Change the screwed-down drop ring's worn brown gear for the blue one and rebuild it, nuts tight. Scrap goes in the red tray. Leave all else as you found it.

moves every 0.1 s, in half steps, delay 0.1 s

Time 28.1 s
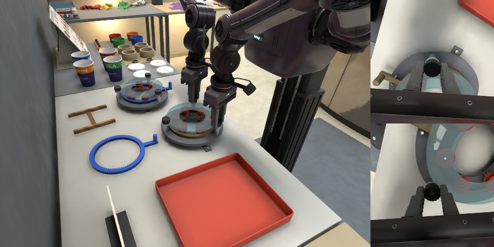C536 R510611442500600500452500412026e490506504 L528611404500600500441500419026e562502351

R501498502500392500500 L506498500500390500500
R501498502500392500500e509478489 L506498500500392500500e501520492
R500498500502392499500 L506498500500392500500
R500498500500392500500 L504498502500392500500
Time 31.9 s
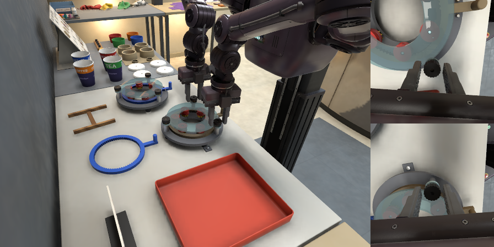C536 R509611442500600500597500526036e491502503 L528611404500600500599500514036e562507348

R503498500500608500500 L503498500500608500500
R503498500500608500500e491518505 L501498502500610500500e499478514
R501498502500608500500 L501500502500608500500
R501500502498608501500 L503500500500608500500
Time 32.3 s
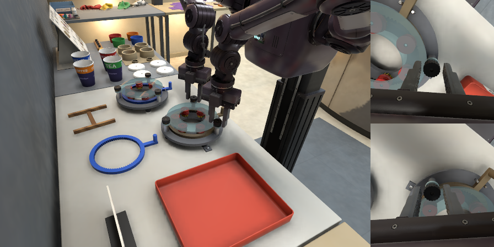C536 R509611442500600500584500445036e490506504 L528611404500600500576500435036e562502350

R501500502500608503500e494518502 L503498500500608500500e500478513
R503498500501608502500 L501498502501608502500
R503498500500608500500 L503498500501608502500e501478517
R503500500500608500500 L503498500500608500500
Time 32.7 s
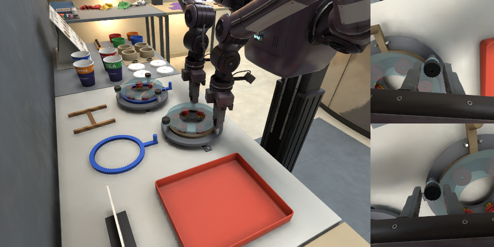C536 R509610442500600500515500401036e488510505 L528611404500600500503500400036e563498353

R503500500500608500500e496516501 L501498502500608500500
R501500502500608500500 L501500502500608500500
R503498500500608500500e502496499 L503500500500608500500e498496504
R501498502500608500500e503490495 L503498500500608500500
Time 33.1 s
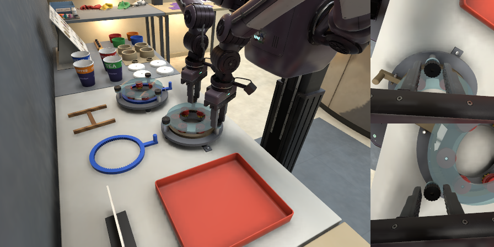C536 R509611442500600500437500422036e487514506 L528611404500600500428500431036e563493357

R502498499500608500500 L502498499500608500500e498496504
R503498500500610500500e497510500 L500498500500608500500e499508496
R501500502500610500500e502494499 L501500502500608500500
R501500502500608500500 L501500502500608500500
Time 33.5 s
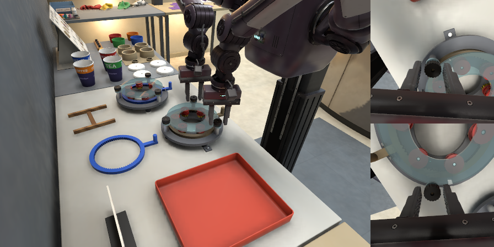C536 R509611442500600500400500495036e487514506 L528611404500600500400500507036e563493357

R503498500500608500500e497510500 L501498502500608500500
R503498500500600500500 L503498500500600500500
R501498502501562502500 L503498500500562500500
L503500500500522500500
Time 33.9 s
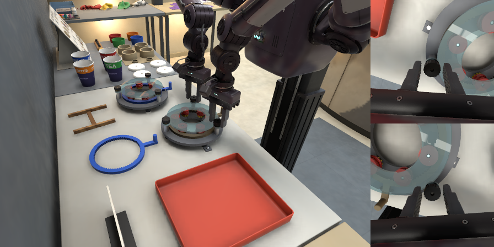C536 R509610442500600500428500569036e487515507 L528611404500600500436500577036e563489361

R502500499500502500500
R503500500500500500473 L503498500500498500473
L501498502
R503498500
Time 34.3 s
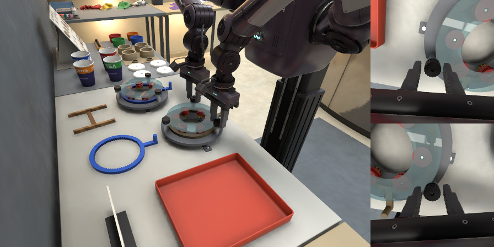C536 R509611442500600501435500576036e486515506 L528611404500600500444500583036e563489362

hold
hold
hold
R503498500500492500500 L503498500500494500500
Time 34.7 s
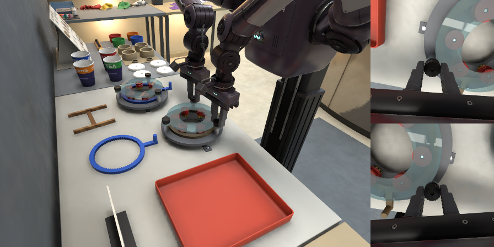C536 R509611442500600501434500575027e486515506 L528611404500600500444500583027e563489362

R503498500500454500500 L503498500500454500500
R503498500500412500500e505482496 L503498500500412500500
R503498500500394500500 L503498500500396500500
R503498500499392498500 L503498500500392500500
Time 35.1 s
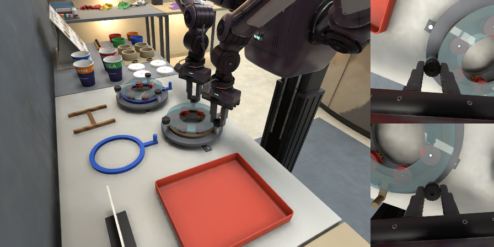C536 R509611442500600500412500548027e487513506 L528611404500600500419500558027e563491359

R503498500499392498500e505482496 L503498500500392500500e499520483
R503498500500392500500 L503498500500392500500
R503498500500392500500 L503498500500392500500
R503498500502392499500e506482495 L504498499500390500500
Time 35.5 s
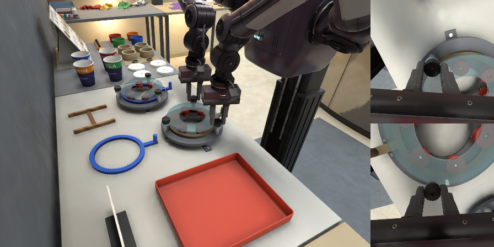C536 R509611442499600500405500467027e488509505 L528611404500600500402500479027e562496355

R503498500502392499500 L504498499500390500500e500520487
R503498500502392499500 L504498499500392500500
R503498500502392499500e506480495 L504498499500392500500
R503498500502390499500 L504498499500392500500
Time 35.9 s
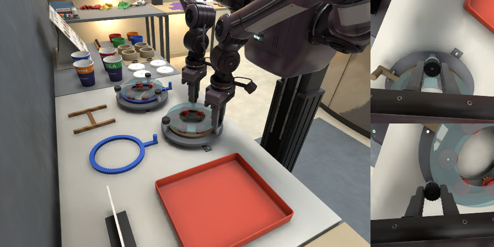C536 R509611442500600500461500408027e490505504 L528610404500600500450500413027e563501351

R503498500502390499500 L506498500500392500500e498518491
R503498500502392499500 L506498500500392500500
R501498502501392502500e512478487 L504498502500392500500
R501498502501392502500 L504498502500392500500
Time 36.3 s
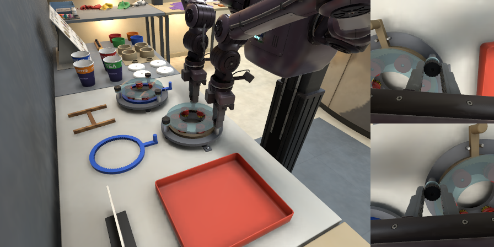C536 R509611442500600500542500409026e492501503 L528610404500600500531500405027e563505349

R501498502500392500500e512478487 L504498502500392500500e496518493
R501498502500392500500 L504498502500392500500
R501498502501392502500 L504498502500392500500
R501498502501392502500 L504498502500392500500e499518496
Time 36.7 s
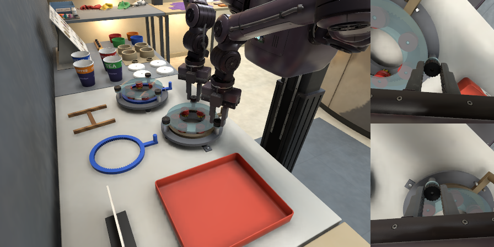C536 R509610442500600500596500471026e494496500 L528610403500600500591500459027e563509346

R501498502500392500500e503500495 L504498502500392500500
R501498502500392500500 L504498502500392500500
R501498502500390500500e499500496 L503498503500392500500e497504500
R501498502500390500500e499504498 L503498503500390500500e498492504
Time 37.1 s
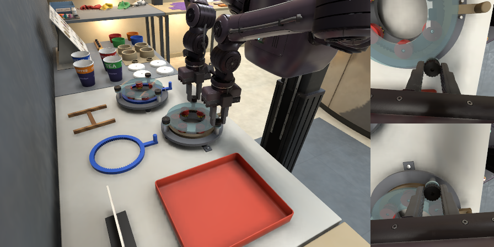C536 R509610442500600500586500551026e496494499 L528610403500600500592500540027e563513345

R501498502500392500500 L503498503500392500500
R501498502500392500500 L501498502500392500500e500512494
R501498502500392500500 L501498502500392500500
R501498502500400500500 L501498502500400500500
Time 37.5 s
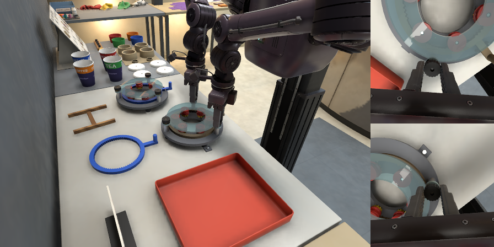C536 R509610442500600500519500598026e497492498 L528610404500600500531500595027e562514345

R501498502500438500500 L501498502500438500500
R501498502500478500500 L501498502500478500500
hold
hold
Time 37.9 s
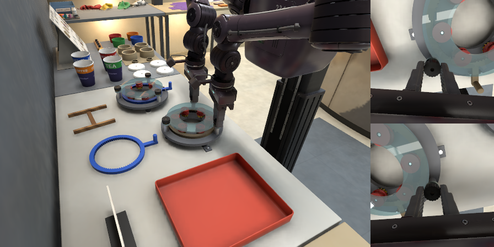C536 R509610442500600500471500596026e499490497 L528610404500600500483500599027e562517344

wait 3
R500498503
hold
hold
R500498503500500500510 L501498502500500500510
L503498500500500500509
Le500494503
hold
R501498502 L501500502
